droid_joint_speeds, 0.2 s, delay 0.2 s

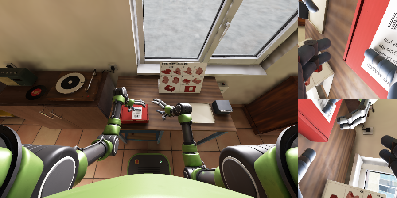R joints -3 -10 113 23 -87 -49, 493 -56 184, 53 76 -38, 25 29 93, 100, tips 0 -59 146, 12 58 147, -12 58 147. L joints -3 12 82 16 -101 -80, 521 58 111, -3 -82 -58, -16 57 -80, 51, tips 0 35 146, 12 -33 147, -12 -33 146. Torso joints 686. Base. Head 0 58. Camera 99 0 917, 53 0 -85, 0 -100 0

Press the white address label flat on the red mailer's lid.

[0.03, 0.30, -0.70, 0.56, 0.07, -0.89, 0.21, 0.000, 0.000, 0.000, 0.000, 0.000, 0.000, 0.000, 0.000, 0.000, 0.00, 0.00, 0.00, 0.00, 0.00, 0.00, 0.51, 0.000, -0.006, 0.000, 0.000, 0.000, 0.000, 0.000, 0.000, 0.000, 0.000, 0.000, 0.000, 0.00, 0.00, 0.00]
